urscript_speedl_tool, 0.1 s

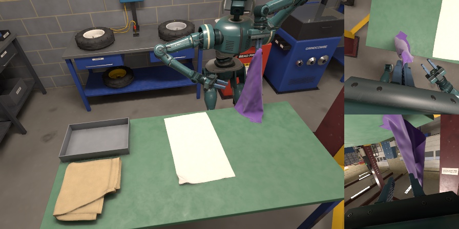R 304 829 1135, 86 -1 -51, 51 1 86, 37. L 467 601 1145, 5 96 -28, -100 3 -10, 3. Base. Camera 1823, -3 69 73, 100 5 0

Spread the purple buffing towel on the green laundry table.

speedl(in_tool([0.000, 0.000, 0.000, 0.00, 0.00, 0.00]), a=5) # right
rq_move(170) # right
speedl(in_tool([-0.050, -0.001, -0.013, 0.03, -0.03, -0.58]), a=5) # left
rq_move(252) # left
set_base([0.000, 0.000, 0.00])
